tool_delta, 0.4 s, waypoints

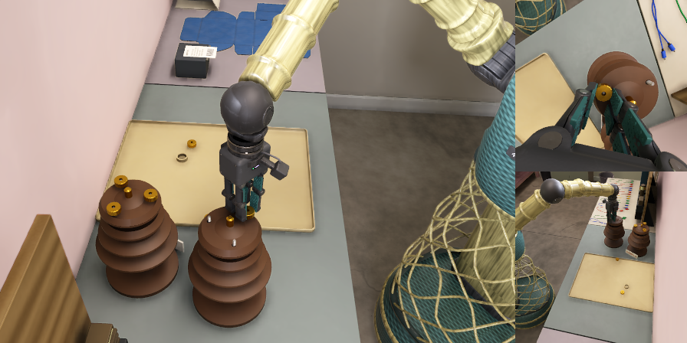R 4 699 645, 0 100 0, -71 0 -70, 25. Base. Camera 1765, 3 69 73, 100 -5 0

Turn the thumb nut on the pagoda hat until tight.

R506488500500500608494 B500500500
